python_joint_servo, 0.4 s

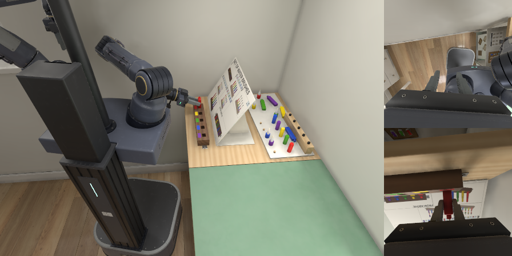R joints -52 101 -48 113 -53 27 -10, 384 -316 75, 21 -89 -41, 97 24 0, 21. L joints -17 -21 1 121 -18 87 20, 236 237 422, 0 -1 -100, 0 -100 1, 40. Torso joints 588. Base. Camera -636 -464 806, 73 13 -67, 16 -99 -2
right.servo_j([-0.904, 1.760, -0.844, 1.981, -0.927, 0.469, -0.175])
right.gripper.move(0.021)
left.servo_j([-0.290, -0.371, 0.022, 2.111, -0.320, 1.517, 0.347])
left.gripper.move(0.040)
torso.move(0.588)
base.move(0.000, 0.000, 0.000)

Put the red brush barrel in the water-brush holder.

right.servo_j([-0.903, 1.762, -0.842, 1.978, -0.925, 0.471, -0.176])
right.gripper.move(0.032)
left.servo_j([-0.290, -0.371, 0.023, 2.110, -0.320, 1.518, 0.348])
